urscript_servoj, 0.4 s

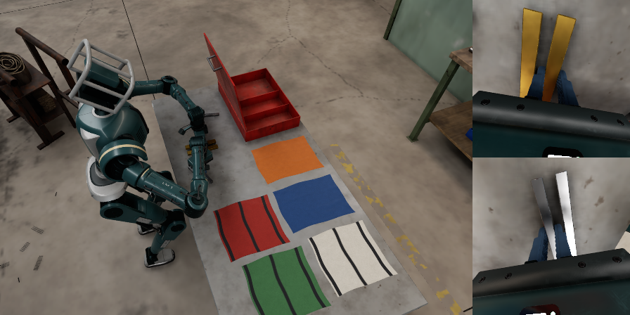R joints 64 45 -79 124 71 -94 -33, 351 -150 17, 0 -1 -100, -95 -33 1, 13. L joints 66 21 -79 104 69 -97 76, 393 29 17, -1 -1 -100, 7 100 -1, 22. Torso joints 337. Base. Camera 213 -1114 1319, 19 59 -78, 94 -34 -3
servoj([1.1205, 0.7891, -1.3815, 2.1560, 1.2346, -1.6364, -0.5765]) # right
rq_move(224) # right
servoj([1.1544, 0.3643, -1.3824, 1.8190, 1.2062, -1.6879, 1.3207]) # left
rq_move(205) # left
set_torso([0.337])
set_base([0.000, 0.000, 0.0000])

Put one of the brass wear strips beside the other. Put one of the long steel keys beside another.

servoj([1.1144, 0.7891, -1.3872, 2.1514, 1.2246, -1.6279, -0.5880]) # right
rq_move(189) # right
servoj([1.1475, 0.3669, -1.3863, 1.8189, 1.1956, -1.6813, 1.3269]) # left
rq_move(170) # left
